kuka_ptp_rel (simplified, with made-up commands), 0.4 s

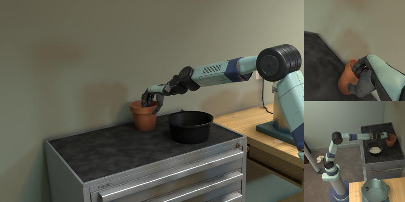R joints -18 29 -2 77 42 18 -46, 704 266 107, 36 21 -91, 80 44 41, 35, tips 15 21 124, 21 72 125, 4 72 125, -13 73 122, -27 75 109. Camera -664 844 571, 88 -38 -28, -41 -91 -4

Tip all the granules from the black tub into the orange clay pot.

PTP_REL {A1 -3.38, A2 -11.88, A3 -4.37, A4 10.05, A5 -5.05, A6 2.30, A7 5.26}
GRIP(35.5)
